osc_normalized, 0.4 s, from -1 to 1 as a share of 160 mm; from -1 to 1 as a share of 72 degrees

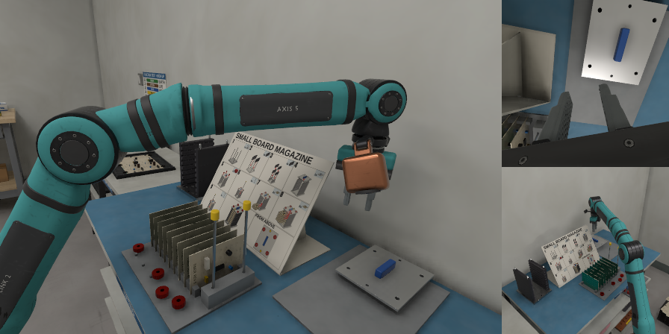R 723 -525 195, 0 1 -100, 20 -98 -1, 35. Base. Camera 120 -718 463, 72 61 -32, 66 -75 4

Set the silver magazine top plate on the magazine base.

[0.193, -0.338, -0.453, 0.002, 0.003, -0.204, 0.35, 0.000, 0.000, 0.000]
